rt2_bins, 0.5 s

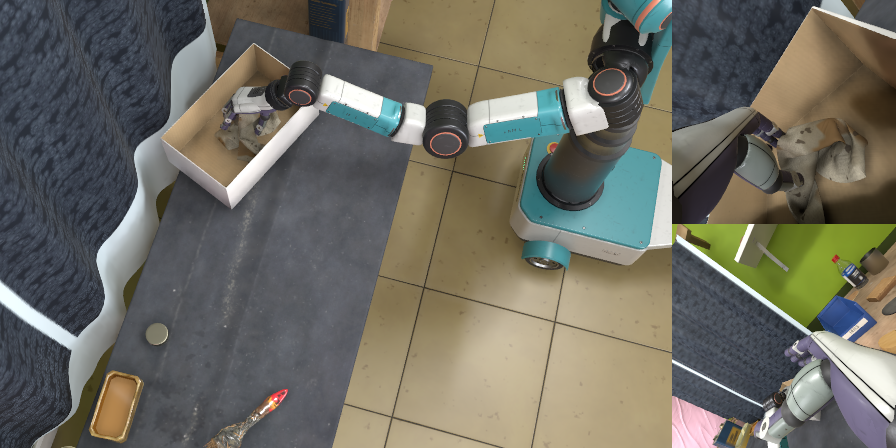R 482 -42 1122, 28 96 6, 96 -27 -8, 93, tips 15 -10 122, 21 103 119, 4 105 123, -13 105 119, -28 101 98. L 827 348 780, 13 32 -94, -99 13 -9, 52, tips 15 -18 126, 22 -83 124, 1 -87 127, -15 -86 125, -32 -85 106. Camera 413 1184 2512, 8 -35 -93, -96 -26 1

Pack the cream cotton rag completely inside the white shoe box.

0 128 128 128 128 128 128 0 128 128 128 128 128 128 128 128 128 128 128 128 128 128 128 128 128 139 129 126 128 0 129 129 127 128 125 127 129 127 127 129 124 127 129 125 127
